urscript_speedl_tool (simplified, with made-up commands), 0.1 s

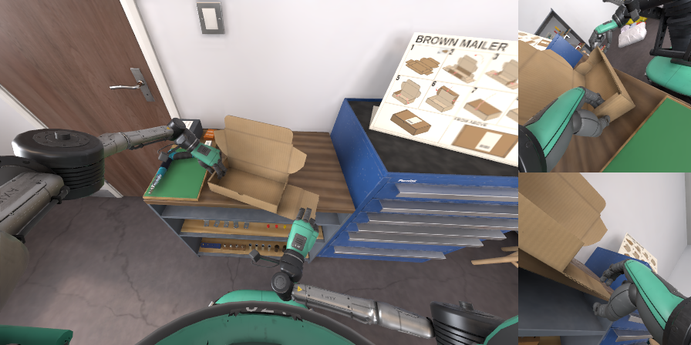R 147 562 268, 36 61 71, 28 -79 54, 43, tips 15 18 124, 23 75 126, 6 75 125, -10 40 66, -21 39 59. L -179 535 453, 9 99 5, -94 7 34, 3, tips 16 -49 121, 23 -66 125, 7 -67 125, -10 -43 54, -22 -41 51. Base. Head 3 45. Camera 1350, 0 76 65, 100 0 0

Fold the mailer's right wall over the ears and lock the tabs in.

right: speedl(in_tool([0.008, 0.077, 0.058, 0.05, -0.03, 0.04]), a=5)
right: rq_move(180)
right: set_thumb([0.000, 0.000, 0.000])
right: set_index([0.000, 0.000, 0.000])
right: set_middle([0.000, 0.000, 0.000])
right: set_ring([0.000, 0.000, 0.000])
right: set_little([0.000, 0.000, 0.000])
left: speedl(in_tool([0.000, 0.000, 0.000, 0.00, 0.00, 0.00]), a=5)
left: rq_move(255)
left: set_thumb([0.000, 0.000, 0.000])
left: set_index([0.000, 0.000, 0.000])
left: set_middle([0.000, 0.000, 0.000])
left: set_ring([0.000, 0.000, 0.000])
left: set_little([0.000, 0.000, 0.000])
set_base([0.000, 0.000, 0.00])
set_head([0.00, 0.00])
